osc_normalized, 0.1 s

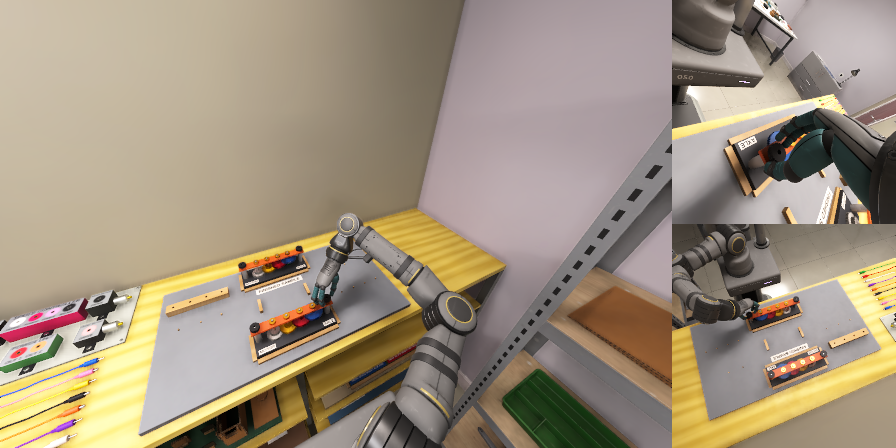R 411 -31 97, -2 5 -100, -40 91 5, 30, tips 12 18 105, 20 60 105, 6 61 105. Base. Camera 21 120 625, 76 -35 -55, -42 -91 0

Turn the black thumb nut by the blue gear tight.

[0.000, 0.000, 0.000, -0.005, 0.003, 0.289, 0.25, 0.000, 0.000, 0.000, 0.000, 0.000, 0.000, 0.000, 0.000, 0.000, 0.000, 0.000, 0.000]
